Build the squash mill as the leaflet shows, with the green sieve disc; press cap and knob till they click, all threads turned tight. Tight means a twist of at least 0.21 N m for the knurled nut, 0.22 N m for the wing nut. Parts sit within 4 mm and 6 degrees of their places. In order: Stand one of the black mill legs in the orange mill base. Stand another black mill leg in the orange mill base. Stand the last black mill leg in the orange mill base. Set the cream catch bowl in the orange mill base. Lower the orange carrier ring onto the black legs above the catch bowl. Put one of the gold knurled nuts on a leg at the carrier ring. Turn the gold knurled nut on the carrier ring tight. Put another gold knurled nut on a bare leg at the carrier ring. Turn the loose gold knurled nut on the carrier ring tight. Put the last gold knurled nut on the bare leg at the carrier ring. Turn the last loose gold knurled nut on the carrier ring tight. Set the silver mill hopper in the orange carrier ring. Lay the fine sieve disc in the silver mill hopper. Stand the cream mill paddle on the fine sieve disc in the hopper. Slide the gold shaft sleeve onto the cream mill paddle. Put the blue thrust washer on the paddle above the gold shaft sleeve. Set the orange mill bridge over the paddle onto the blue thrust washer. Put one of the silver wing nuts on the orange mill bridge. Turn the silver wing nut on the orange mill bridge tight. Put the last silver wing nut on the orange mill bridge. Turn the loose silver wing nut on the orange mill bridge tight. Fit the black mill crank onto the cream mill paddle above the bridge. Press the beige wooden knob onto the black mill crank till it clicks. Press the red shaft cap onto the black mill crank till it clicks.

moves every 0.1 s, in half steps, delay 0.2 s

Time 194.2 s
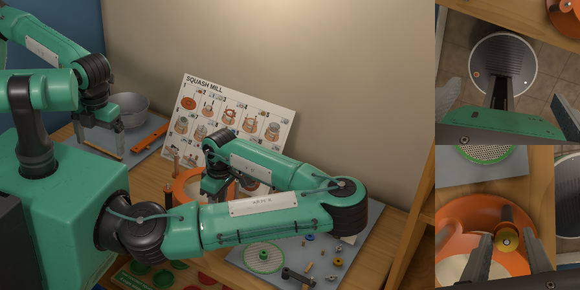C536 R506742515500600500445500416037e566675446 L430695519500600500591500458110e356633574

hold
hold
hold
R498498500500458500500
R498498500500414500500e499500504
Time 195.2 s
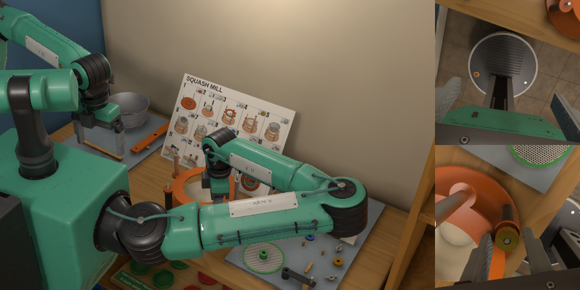C536 R506742515500600500519500402037e567675447 L430695519500600500591500458110e356633574

R498498500500390500500e502504500
R498498500502390500500
R496498499502390500500
R496498497500390500500e502502500
R498498498500390500500
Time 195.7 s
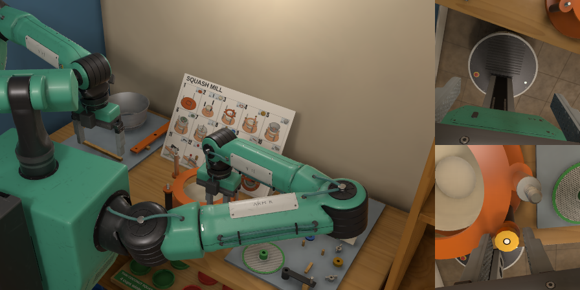C536 R506742515500600500592500461037e567676447 L430695519500600500591500458110e356633574

R498498500500390500500
R498498500500390500500e502504502
R498498500502390500500
R496498499502392500500e500500502
R496498499500392500500
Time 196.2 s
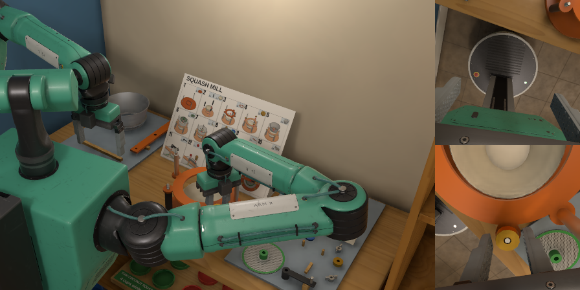C536 R506742515500600500577500564037e567678446 L430695519500600500591500458110e356633574

R496498499500388500500
R498498500500390500500e499502504
R498498498500390500500
R498498500500390500500
R496498497500392500500e499502504
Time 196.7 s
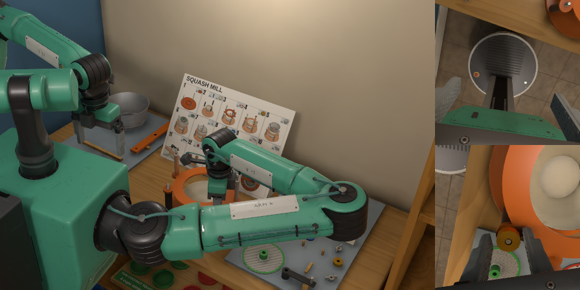C536 R506742515500600500500500600037e567678447 L430695519500600500591500458110e356633575

R498498500500390500500
R498498500500390500500
R498498500500392500500e502502500
R498498498500388500500
R496498499500390500500
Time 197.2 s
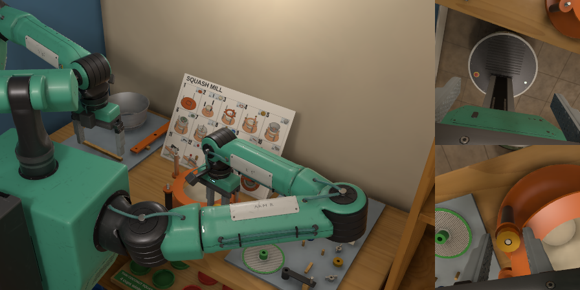C536 R506742515500600500412501547037e567679447 L430695519500600500591500458110e356633574

R496498499500390500500e502502502
R498498500500392500500
R498498500500396500500
R496498499500432500500
hold
